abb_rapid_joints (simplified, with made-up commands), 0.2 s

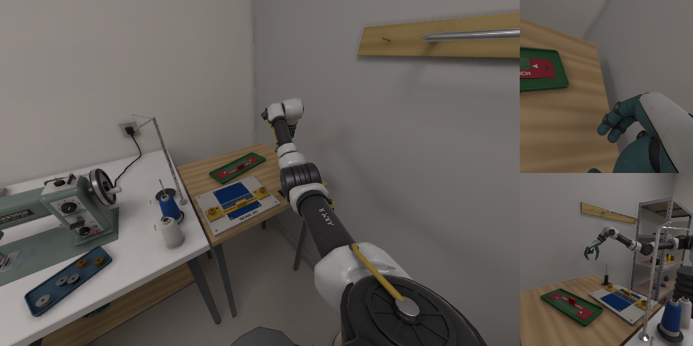R joints 72 33 41 3 -79 11, 598 -607 193, -1 0 -100, 77 -63 -1, 38, tips 15 20 124, 24 73 125, 6 73 125, -10 40 66, -21 39 59. Torso joints 443. Base. Head -38 35. Camera 64 -59 566, 65 -50 -58, -61 -79 0
MoveAbsJ [72.0,32.9,41.1,3.0,-79.4,11.4], v10, fine, tool0;
g_MoveTo 38.4;
Set_thumb [14.9,19.9,124.1];
Set_index [23.9,73.5,125.2];
Set_middle [5.9,73.2,125.1];
Set_ring [-9.7,40.3,66.2];
Set_little [-21.1,39.4,59.4];
Set_torso [443.4];
Set_base [0.0,0.0,0.0];
Set_head [-37.6,34.9];

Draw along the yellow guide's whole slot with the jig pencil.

MoveAbsJ [61.5,39.4,54.2,16.9,-82.8,4.7], v300, fine, tool0;
g_MoveTo 38.3;
Set_thumb [14.6,19.7,124.1];
Set_index [24.0,73.8,125.3];
Set_middle [5.9,73.5,125.0];
Set_ring [-9.8,40.3,66.3];
Set_little [-21.5,39.3,58.9];
Set_base [-0.1,0.1,0.0];
